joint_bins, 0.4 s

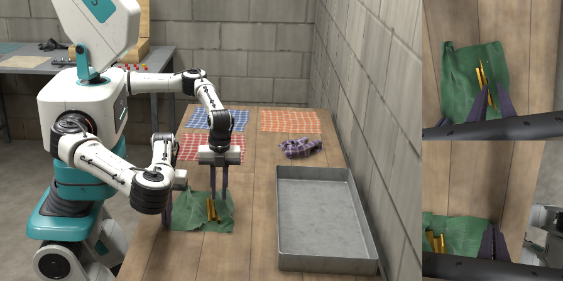R joints 81 43 -93 137 78 -88 9, 285 -139 25, 0 0 -100, -100 10 0, 3. L joints 91 5 -95 82 92 -85 -12, 445 -39 57, -1 0 -100, 100 1 -1, 22. Torso joints 332. Base. Camera 432 -1441 876, -1 91 -41, 100 1 0

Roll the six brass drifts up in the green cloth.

128 128 128 129 128 128 128 12 128 127 128 126 128 128 127 124 128 128 128 128
